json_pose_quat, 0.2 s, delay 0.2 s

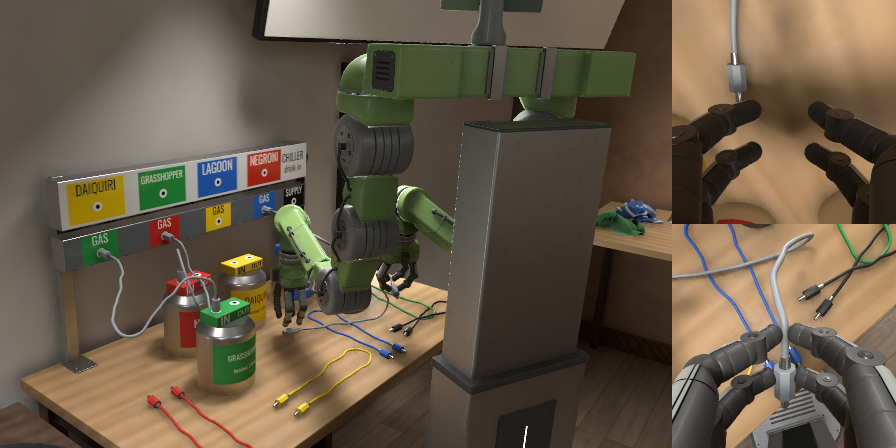R 351 -46 188, 39 -13 -91, -26 -97 3, 2, tips 18 -8 148, 18 10 148, -18 14 146, -18 -14 145. L 481 178 78, 1 2 -100, -100 7 -1, 34, tips 19 25 147, 18 -25 147, -18 -25 146, -18 25 147. Base. Camera -869 777 767, 84 -45 -28, -46 -89 4
{"right": {"position": [0.351, -0.046, 0.188], "rotation": [0.042, 0.970, -0.124, 0.207], "gripper": 0.002, "thumb": [0.018, -0.008, 0.148], "index": [0.018, 0.010, 0.148], "middle": [-0.018, 0.014, 0.146], "ring": [-0.018, -0.014, 0.145]}, "left": {"position": [0.481, 0.178, 0.078], "rotation": [0.008, -0.681, 0.733, 0.004], "gripper": 0.034, "thumb": [0.019, 0.025, 0.147], "index": [0.018, -0.025, 0.147], "middle": [-0.018, -0.025, 0.146], "ring": [-0.018, 0.025, 0.147]}, "base": [0.000, 0.000, 0.000]}

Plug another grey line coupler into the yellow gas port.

{"right": {"position": [0.352, -0.046, 0.188], "gripper": 0.000, "thumb": [0.018, 0.012, 0.138], "index": [0.018, -0.018, 0.133], "middle": [-0.018, -0.008, 0.135], "ring": [-0.018, 0.007, 0.136]}, "left": {"position": [0.517, 0.138, 0.057], "rotation": [0.006, -0.676, 0.737, 0.002], "gripper": 0.033, "middle": [-0.018, -0.026, 0.146]}}
